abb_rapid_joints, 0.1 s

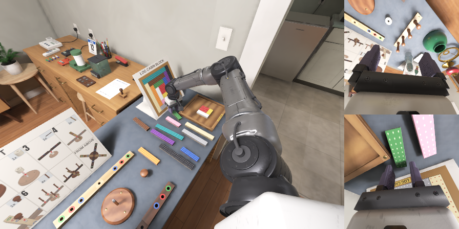R joints 47 90 -86 72 104 -53 22, 297 -741 38, 0 0 -100, 70 71 -1, 37. L joints 97 23 -85 103 98 -96 80, 479 42 334, 0 0 -100, 0 100 0, 94. Torso joints 402. Base. Head -79 47. Camera 175 -78 711, 13 -67 -73, -98 -19 0
T_ROB_R: MoveAbsJ [47.3,89.9,-86.3,71.7,103.8,-53.5,21.7], vmax, fine, tool0;
T_ROB_R: g_MoveTo 37.2;
T_ROB_L: MoveAbsJ [97.1,23.5,-84.8,102.7,98.2,-96.4,80.0], vmax, fine, tool0;
T_ROB_L: g_MoveTo 94.0;
Set_torso [401.8];
Set_base [0.0,0.0,0.0];
Set_head [-78.9,47.1];

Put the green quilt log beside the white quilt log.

T_ROB_R: MoveAbsJ [46.4,88.7,-86.8,70.4,104.5,-52.2,21.1], vmax, fine, tool0;
Set_base [-0.1,-0.2,0.0];
